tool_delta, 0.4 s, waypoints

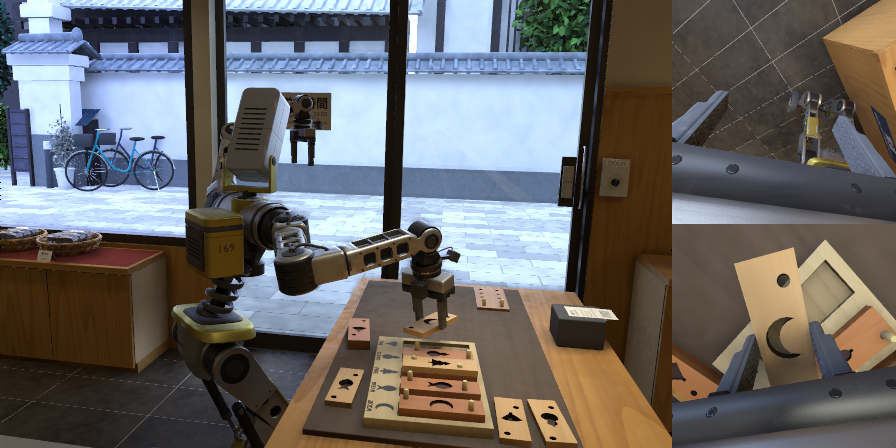R 226 467 1290, 15 97 17, 75 1 -66, 51. L -121 183 2176, 0 100 0, 55 0 -83, 110. Base. Camera 1403, 0 19 98, 100 -2 0

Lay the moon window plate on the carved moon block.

R386586473487500552490 L500500500 B500500500
